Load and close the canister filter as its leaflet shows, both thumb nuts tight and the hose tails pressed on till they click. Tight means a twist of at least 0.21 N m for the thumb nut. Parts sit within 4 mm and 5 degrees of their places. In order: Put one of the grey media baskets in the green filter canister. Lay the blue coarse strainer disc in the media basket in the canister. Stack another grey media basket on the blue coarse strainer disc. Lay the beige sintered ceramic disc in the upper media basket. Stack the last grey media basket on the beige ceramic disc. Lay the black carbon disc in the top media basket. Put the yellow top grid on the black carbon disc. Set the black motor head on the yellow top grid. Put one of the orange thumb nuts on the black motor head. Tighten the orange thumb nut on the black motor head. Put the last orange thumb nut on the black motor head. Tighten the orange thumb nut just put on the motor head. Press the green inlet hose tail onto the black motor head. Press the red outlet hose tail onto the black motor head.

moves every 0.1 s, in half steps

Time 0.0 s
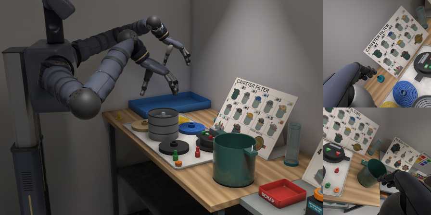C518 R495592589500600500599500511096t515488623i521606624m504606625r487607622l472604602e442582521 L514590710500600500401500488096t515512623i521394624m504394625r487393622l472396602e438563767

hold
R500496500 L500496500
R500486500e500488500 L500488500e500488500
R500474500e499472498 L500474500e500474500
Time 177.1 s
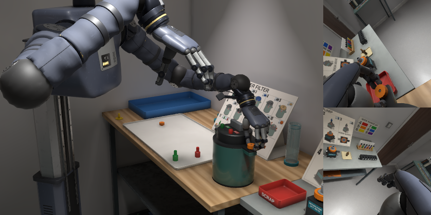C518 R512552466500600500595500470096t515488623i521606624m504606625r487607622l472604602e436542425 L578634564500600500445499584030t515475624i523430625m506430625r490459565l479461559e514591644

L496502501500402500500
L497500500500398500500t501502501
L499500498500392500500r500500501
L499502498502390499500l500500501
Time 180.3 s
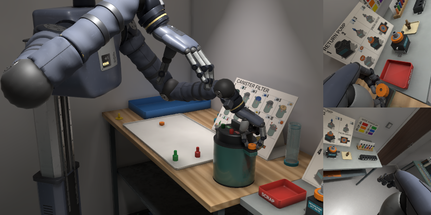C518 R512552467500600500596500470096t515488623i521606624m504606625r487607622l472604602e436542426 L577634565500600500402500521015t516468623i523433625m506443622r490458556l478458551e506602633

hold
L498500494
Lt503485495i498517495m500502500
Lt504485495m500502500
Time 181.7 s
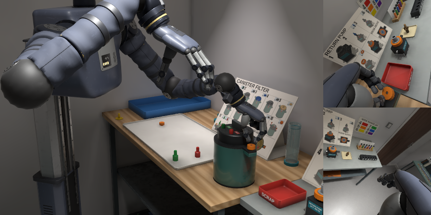C518 R512552467500600500595500470096t515488623i521606624m504606625r487607622l472604602e436542425 L577628564500600500403500524008t515465624i523442624m506441624r490457557l478459552e508600634

L500488500t500499500r500501502l500501502
Lt500501501i501498501m500499501r500502508l500502507
Lt500499500i500499500m500500501r500501506l500501505
Lr500500502l501500502
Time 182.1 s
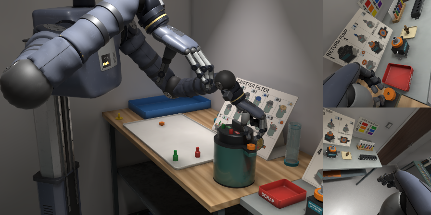C518 R512552467500600500595500470096t515488623i521606624m504606625r487607622l472604602e436542426 L577627564500600500403500523009t515464624i523440625m506440625r490460564l478461558e509600634

Lt500501500i500501500r500500502l500500502
Lt499508501i501494501m500494501
L499500498500494500500t499515501i501488501m500487501
L499500498500488500500i500489500m500489500
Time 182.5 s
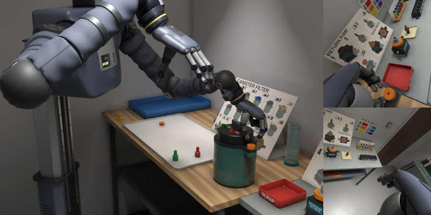C518 R512552467500600500595500470096t515488623i521606624m504606625r487607622l472604602e436542426 L577627564500600500402500522021t515471625i524435626m506435626r490460566l478461559e509600634

L499500498500480500500l501500500
L499500498500472500500
L498500497500468500500m500499500
L499498496500466500500
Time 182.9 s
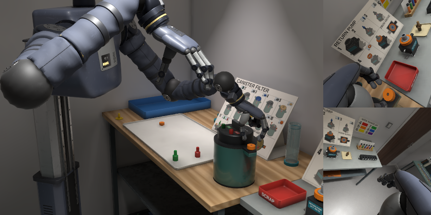C518 R512552467500600500595500470096t515488623i521606624m504606625r487607622l472604602e436542425 L577627564500600500400500503035t514478625i524428625m506428625r490460566l479461559e508602629

L499498496500464500500
L499500498500464500500
L499500498500464500500
L498498497502464499500
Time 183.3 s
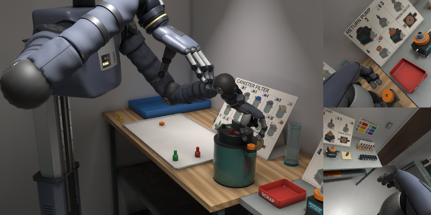C518 R512552467500600500595500470096t515488623i521606624m504606625r487607622l472604602e436542425 L577627563500600500403500476035t514478625i524428625m506428625r490460566l479461559e508603620

L498500497502464499500
L499500496500466500500
L500500497500466500500
L499498498500466500500
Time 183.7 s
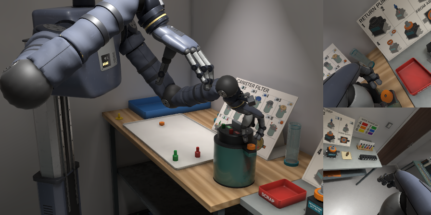C518 R512552467500600500595500470096t515488623i521606624m504606625r487607622l472604602e436542425 L577627562500600500413500451035t514478625i524428625m506428625r490460566l479461559e508603612

L498500497500470500500e506492469
L498500497501476502500
L499500498501482502500
L500498500500490500500
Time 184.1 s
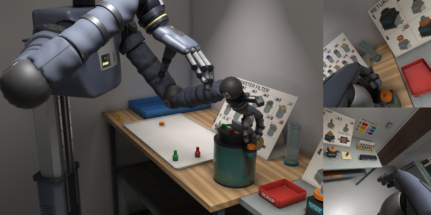C518 R512552467500600500595500470096t515488623i521606624m504606625r487607622l472604602e436542426 L576626562500600500424500435035t514478625i524428625m506428625r490460566l479461559e509602606

L500500500500496500500
hold
hold
hold
L502508499
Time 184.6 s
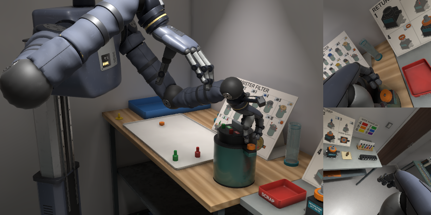C518 R512552467500600500595500470096t515488623i521606624m504606625r487607622l472604602e436542426 L576626562500600500425500434035t514478625i524428625m506428625r490460566l479461559e509602605

L503520498
L503528498
L503528498
L502524499
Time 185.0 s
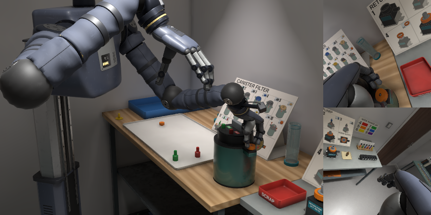C518 R512552467500600500595500470096t515488623i521606624m504606625r487607622l472604602e436542425 L577632561500600500425500434035t514478625i524428625m506428625r490460566l479461559e508603605

L500516500499500498500
hold
hold
hold
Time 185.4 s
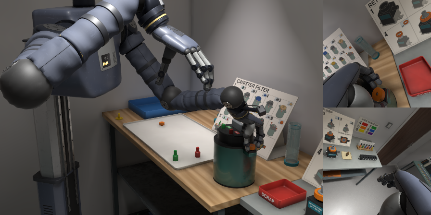C518 R512552467500600500595500470096t515488623i521606624m504606625r487607622l472604602e436542426 L577634561500600500425500434035t514478625i524428625m506428625r490460566l479461559e507603605

Lt501490500i500508500m500509500
Lt501487500i500511500m500512500
Lt500494500i500506500m500505500
Lt500493497i500500499m500501498r500500499l500500499
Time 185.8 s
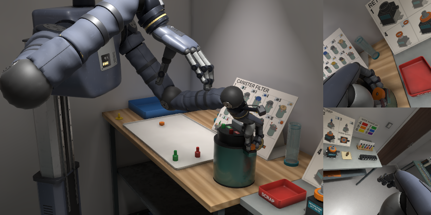C518 R512552466500600500595500470096t515488623i521606624m504606625r487607622l472604602e436542426 L577634561500600500425500434022t515473625i524437625m506434626r490460566l479461559e507603605

Lt501484494i499503498m500506496r500500497l500500498
L501502502t502476491i499508497m499511495l500500497
L501500502500504500500t502479493r500500497
L501498502500512500500t501478493i499508498m500512496r500500497l501499497
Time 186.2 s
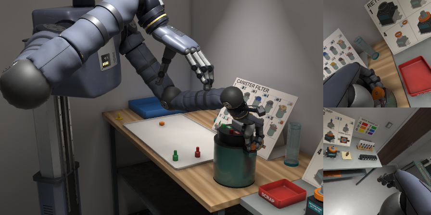C518 R512552466500600500595500470096t515488623i521606624m504606625r487607622l472604602e436542425 L577634561500600500424500436019t516470624i524438624m506434625r490460562l479461556e507603606

L500500503500526500500r500500497
L500500503500540500500r500500497l501499498
L500500500500552500500t499479492r500500497l500500498
L500500500500560500500e502500564
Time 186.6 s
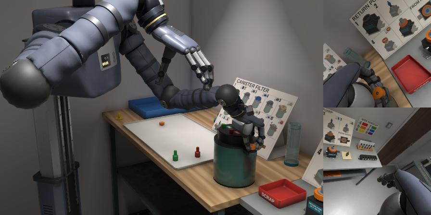C518 R512552467500600500596500470096t515488623i521606624m504606625r487607622l472604602e436542426 L577634561500600500407500463018t521469624i524437625m506435625r491460559l479460553e506605613

L500500500500558500500t494479492r499499498l500500498
L500500500500550500500
L498498501498542501500t491480493l500499499
L498498501498534501500r500499499l500499499
